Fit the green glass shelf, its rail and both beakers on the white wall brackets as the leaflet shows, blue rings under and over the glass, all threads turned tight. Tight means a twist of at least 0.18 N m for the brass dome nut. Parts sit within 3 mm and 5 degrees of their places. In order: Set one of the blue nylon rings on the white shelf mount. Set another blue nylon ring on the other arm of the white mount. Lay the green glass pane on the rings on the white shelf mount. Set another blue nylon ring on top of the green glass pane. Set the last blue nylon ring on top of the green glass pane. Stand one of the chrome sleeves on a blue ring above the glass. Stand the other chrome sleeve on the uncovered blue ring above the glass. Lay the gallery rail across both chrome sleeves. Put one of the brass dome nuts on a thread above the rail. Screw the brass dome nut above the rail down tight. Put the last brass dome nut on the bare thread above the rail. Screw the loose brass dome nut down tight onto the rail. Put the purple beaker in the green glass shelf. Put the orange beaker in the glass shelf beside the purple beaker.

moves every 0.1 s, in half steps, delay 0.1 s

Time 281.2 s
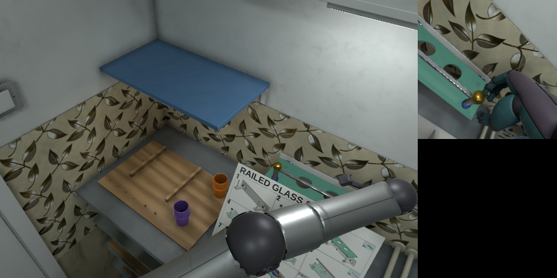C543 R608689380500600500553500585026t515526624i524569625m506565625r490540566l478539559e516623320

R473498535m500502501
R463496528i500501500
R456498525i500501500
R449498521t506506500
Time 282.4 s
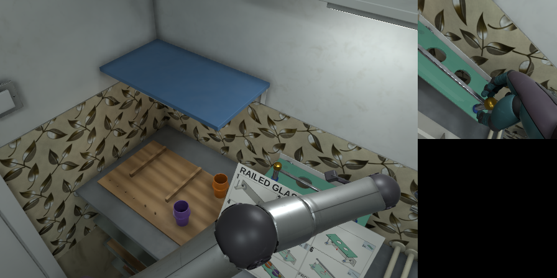C543 R601689383500600501552499585030t516526624i524568625m507574627r490540566l478539559e512617319

R532500475m499492497
R521500482i498494499m500497499
Ri498492498m500501500
Ri499493499
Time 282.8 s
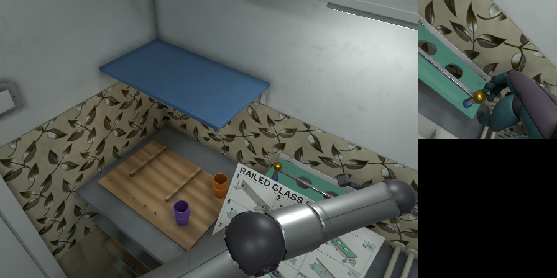C543 R607689379500600500553500585028t515526624i524572626m506566624r490540566l478539559e515622318

Ri499494499m500502501
hold
R497498501i500495499
R503498516i500495499
R508500532
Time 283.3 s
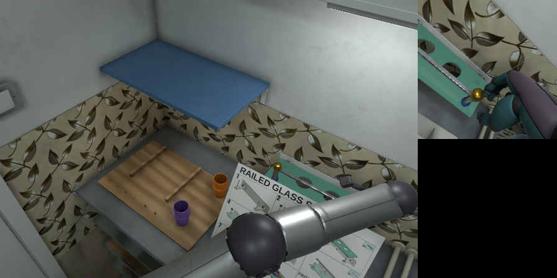C543 R608689378500600500553500585027t515526624i523568625m506568625r490540566l478539559e516622318

R501500542i500496499
R487498544i501500500
R473498535i501503501
R463496528i500504501
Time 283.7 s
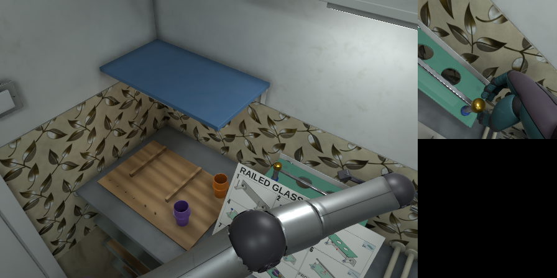C543 R608689384500600500553500585027t513524624i524564625m506568625r490540566l478539559e517625322

R454498525t504503500
R449498521t507505500
R451496502t508508500
R459498478t505508499
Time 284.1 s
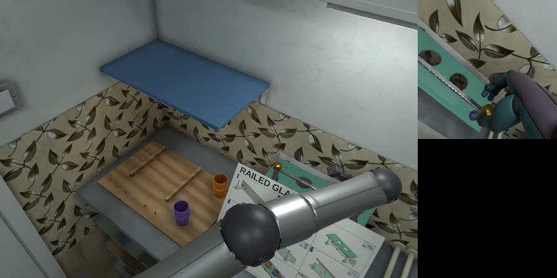C543 R602689388500600500553500585029t515523625i523567625m506568625r490540566l478539559e514621323

R482498460t500502500
R503498459t498499500
R524498466
R538498468
